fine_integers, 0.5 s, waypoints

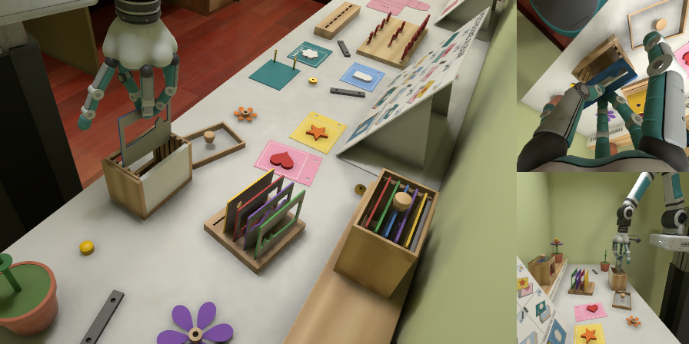R 397 153 193, 3 -6 -100, 98 20 1, 2, tips 0 -8 146, 89 -29 145, 6 7 147, -6 7 147, -94 -30 143. Camera 879 -114 593, -46 54 -70, 69 71 10
39739,15303,19299,19516,23864,-441,171,0,-762,14593,8863,-2912,14511,649,703,14699,-592,727,14656,-9399,-3047,14345

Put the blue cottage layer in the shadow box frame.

39941,14620,16448,19892,24319,103,0,0,-324,14363,8872,-2911,14504,38,7,14197,82,54,14096,-9394,-3035,14351
